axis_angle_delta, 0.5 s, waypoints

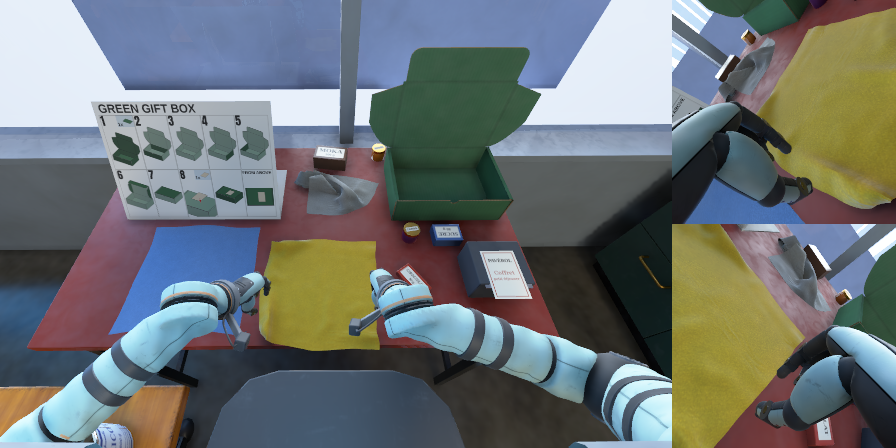R 328 -85 860, -1 0 -100, 100 9 -1, 18, tips 13 18 104, 12 61 105, 6 37 62. L 321 159 861, 0 -1 -100, -91 42 -1, 18, tips 13 -18 104, 13 -61 106, 5 -36 62. Base. Head 0 52. Camera 85 1 1465, 58 0 -81, 0 -100 0

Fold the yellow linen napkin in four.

right position: 2.8 0.0 -1.1; rotation: 0.00 -0.33 -0.94 3.5; gripper: 1.8; thumb: 0.0 0.0 0.0; index: 0.0 0.0 0.0; middle: 0.0 0.0 0.0
left position: 3.3 0.5 -1.1; rotation: 0.01 -0.05 1.00 17.0; gripper: 1.8; thumb: 0.0 0.0 0.0; index: 0.0 0.0 0.0; middle: 0.0 0.0 0.0
base: 0.0 0.0 0.0
